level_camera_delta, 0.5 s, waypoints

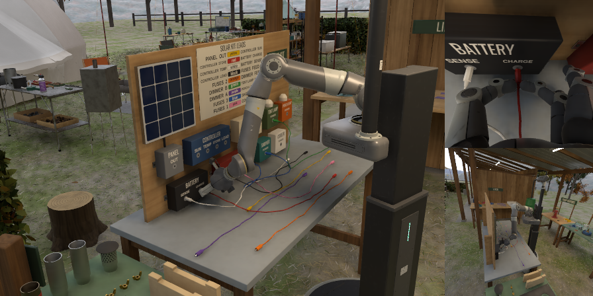R -101 797 1685, -57 65 49, 64 -1 76, 5, tips 0 -16 158, 30 95 176, 0 12 162, -30 94 176. Base. Camera 851, -1 33 94, 100 4 0

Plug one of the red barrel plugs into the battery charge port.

R494500505517500521495t500520487i500500500m500469477r500500500 B500500500
